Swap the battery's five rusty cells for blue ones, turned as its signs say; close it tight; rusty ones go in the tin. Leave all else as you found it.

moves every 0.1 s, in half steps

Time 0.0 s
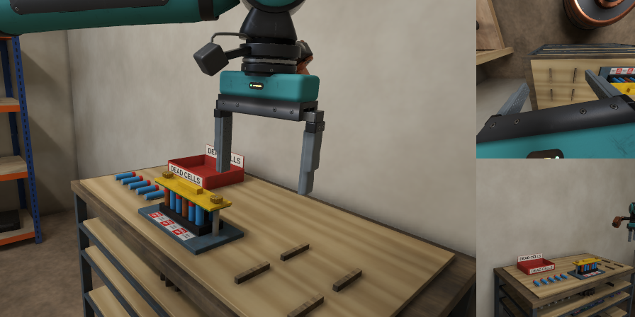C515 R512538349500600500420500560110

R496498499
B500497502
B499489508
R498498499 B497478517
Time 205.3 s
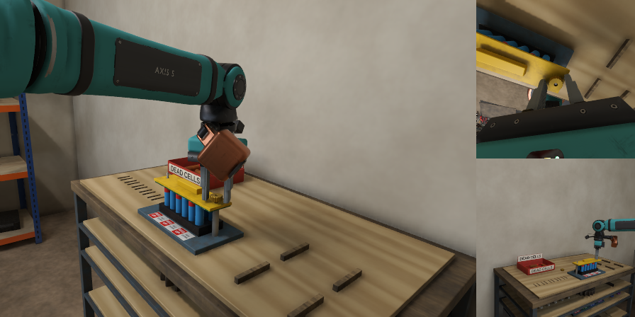C515 R495571413500600500599500484035

R499498497500356500500
R499498497500350500500
R499498497501346498500
R499498497501346498500
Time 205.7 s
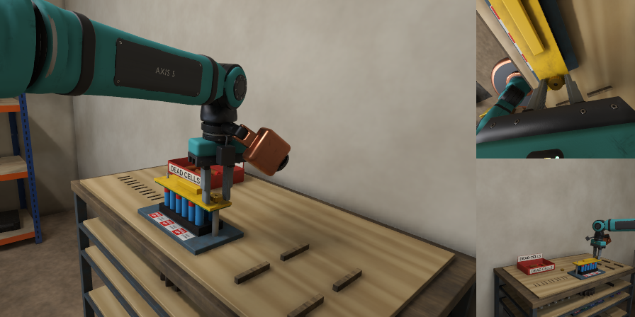C515 R495571413500600500582500557035

R499498497501346498500
R499498497500346500500
R498498499500346500500
R501498498500344500500
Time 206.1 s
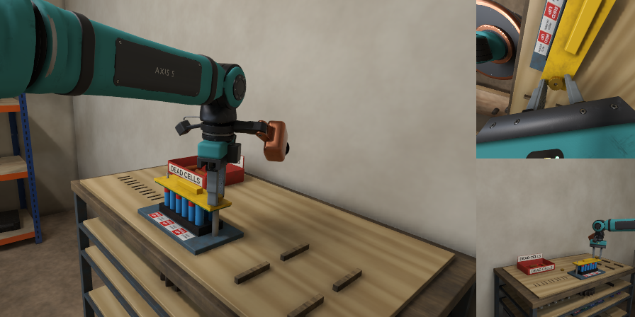C515 R495571413500600499515501599035

R501498498502346501500
R501498498502346501500
R499498497502346501500
R499496497502346501500
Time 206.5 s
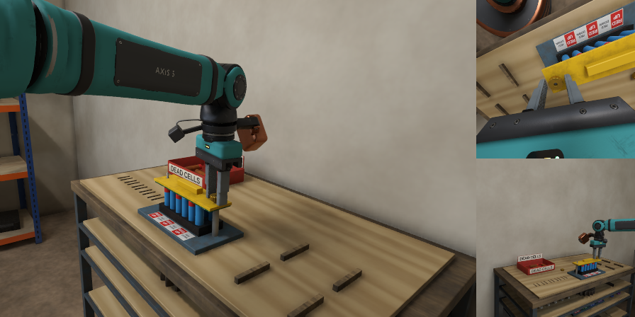C515 R495571413500600500438500579035

R499496497500344500500
R499498497500346500500
R498498499500346500500
R498498499500346500500
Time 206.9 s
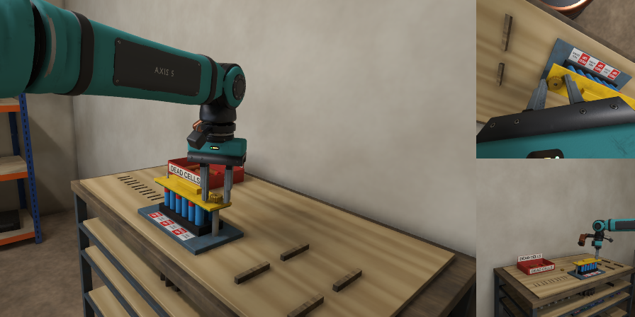C515 R495571413500600500400500509035

R501498498500346500500
R501498498500344500500
R501498498500346500500
R499498497499346502500
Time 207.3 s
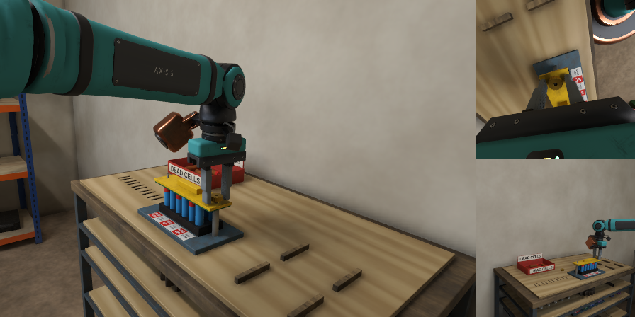C515 R495571413501600500419501442035

R499498497500346500500
R498498499500346500500
R500498500500346500485
R500498500498402499500
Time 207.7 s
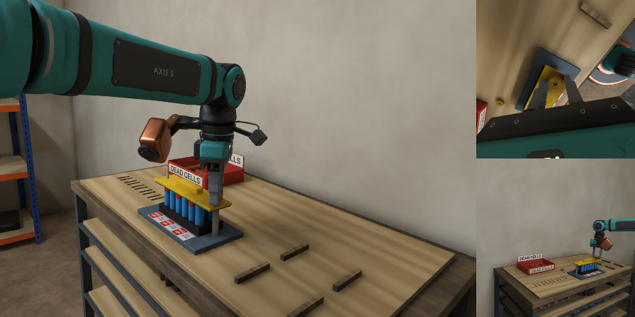C515 R495571413500600501496501400025

R501498498498490499500
R501498498498572499500
R501498498500624500494
R501498498500644500500
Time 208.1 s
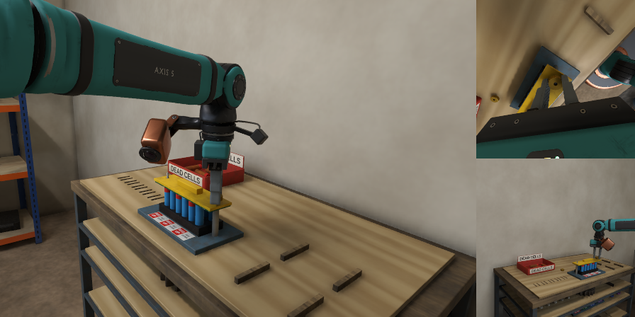C515 R495571413500600500486500401024

R499498497500652500500
R499498497500654500500
R499498497500656500500
R499498497500654500500
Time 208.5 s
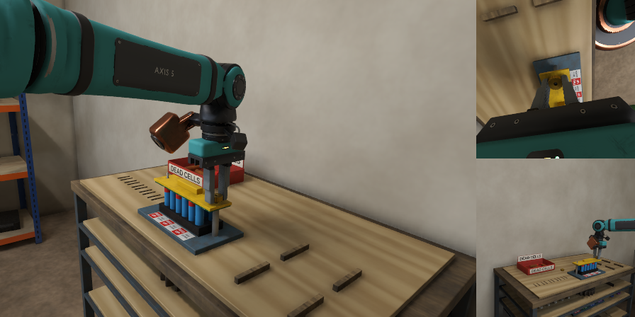C515 R495571413500600500419500441024

R499498497500654500500
R499498497500654500500
R499498497502654501500
R499498497502654501500
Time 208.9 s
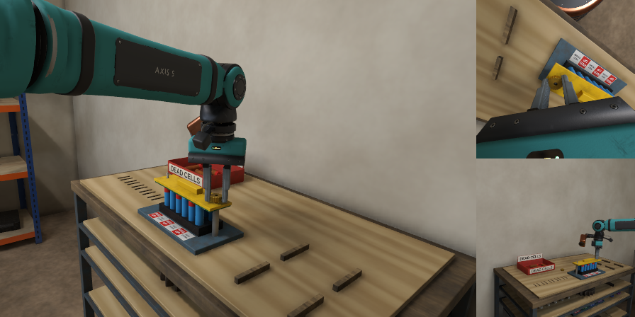C515 R495571413500600500402500518024

R499498497502656501500
R499498497500656500500
R499498497500656500500
R499498497500654500500
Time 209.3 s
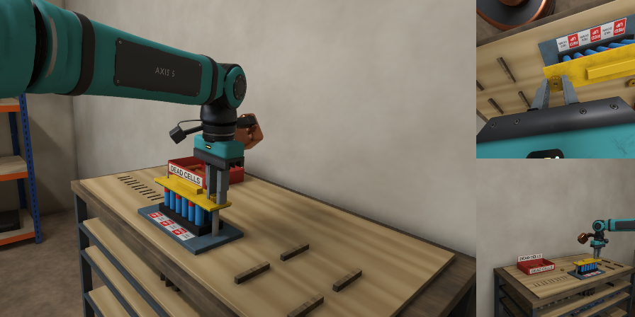C515 R495571413500600500446500584024

R499498497500654500500
R497498497500654500500
R497498497500654500500
R496498499500654500500
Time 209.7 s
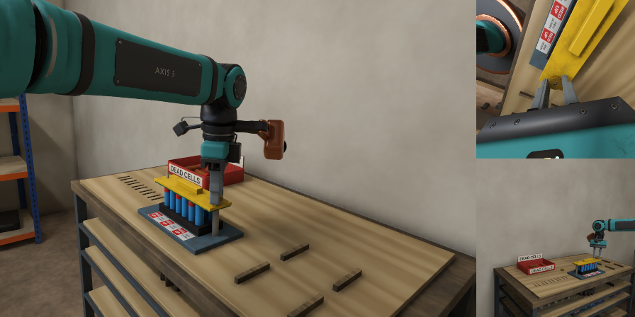C515 R495571413500600500524500597024

R498498499500654500500
R498498499500654500500
R498498499500654500500
R498498499500656500500
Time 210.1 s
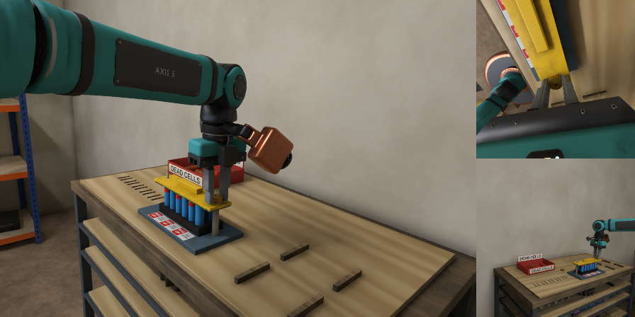C515 R495571413500600500587500550024

R498498499500656500500
R498498499500642500500
R498498499500600500500
hold
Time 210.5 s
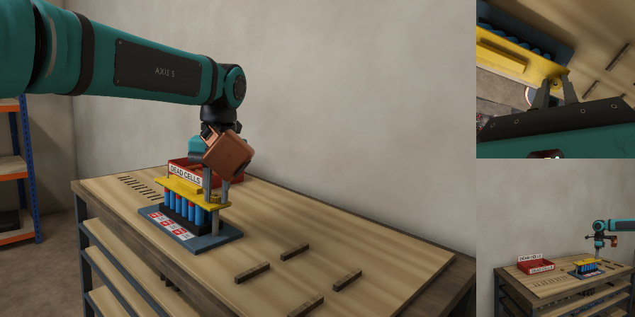C515 R495571413500600500597500477024

R498498499500524500500
hold
hold
hold
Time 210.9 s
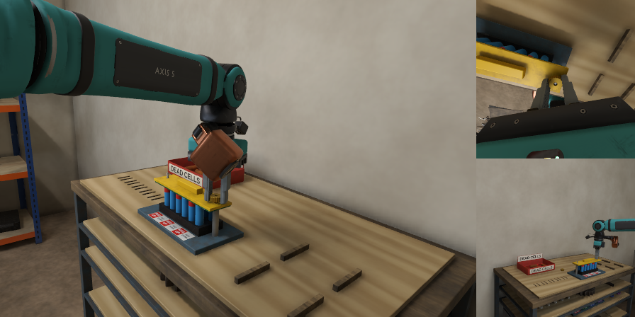C515 R495571413500600500594500467024

hold
R498498499500454500511
R498498499500408500500
R498498499500368500500
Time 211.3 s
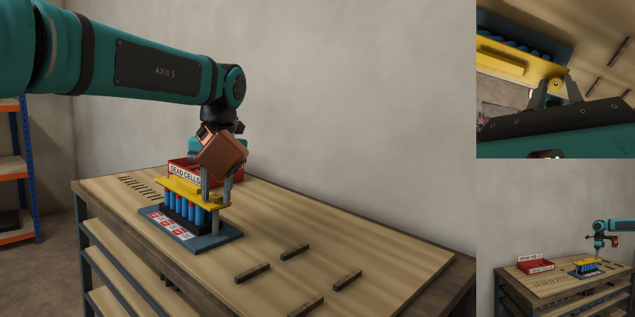C515 R495571413500600500598500482035

R501498498500352500500
R501498498501348498500
R501498498503346499500
R499498497503346499500
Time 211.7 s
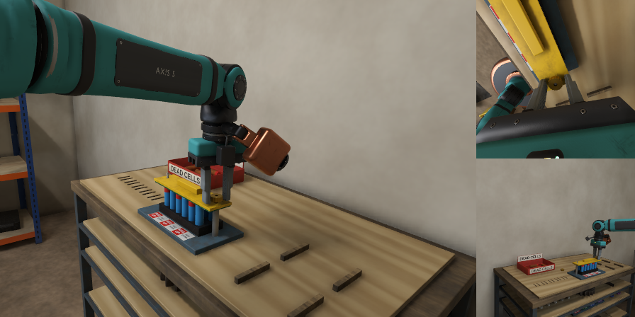C515 R495571413500600500582500557035

R499498497500346500500
R499498497500346500500
R499498497500346500500
R499498497502346501500
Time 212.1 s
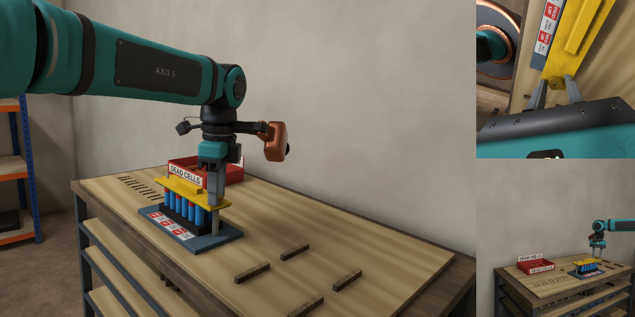C515 R495571413500600499515501599035

R499498497502346501500
R499498497502346501500
R501498498501346498500
R501498498501344498500
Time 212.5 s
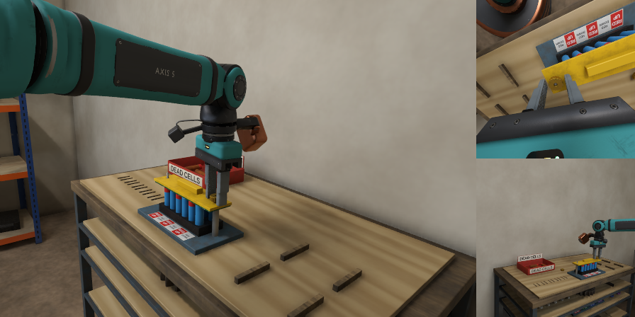C515 R495571413500600500439500579035

R499498497500344500500
R498498499500346500500
R498498499499346502500
R500498500500346500500
